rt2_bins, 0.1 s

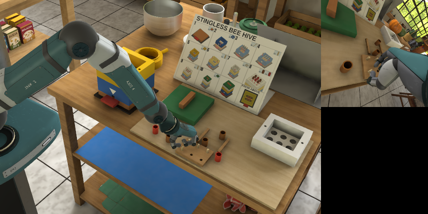R 467 441 38, 0 0 -100, 70 72 0, 8, tips 18 31 106, 18 63 108, 6 44 74. Base. Camera 850 -429 1053, -37 66 -66, 86 52 4

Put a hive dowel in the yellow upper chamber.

0 128 128 126 128 127 128 234 128 128 128 128 128 128 128 128 128 128 128 128
